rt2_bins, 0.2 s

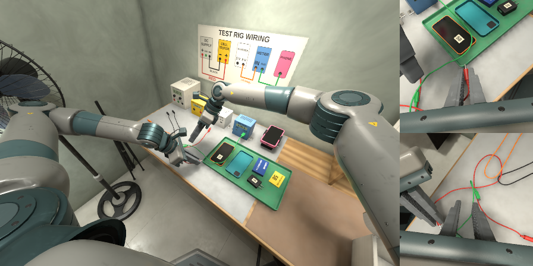R 562 253 953, -25 41 -88, 96 19 -19, 25. L 483 198 901, 39 -45 -80, -76 -65 -1, 11. Base. Head 23 44. Camera 132 35 1446, 66 28 -69, 39 -92 0

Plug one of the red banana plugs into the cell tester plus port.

0 128 141 125 132 122 143 205 128 128 128 128 128 128 255 128 128 128 128 128
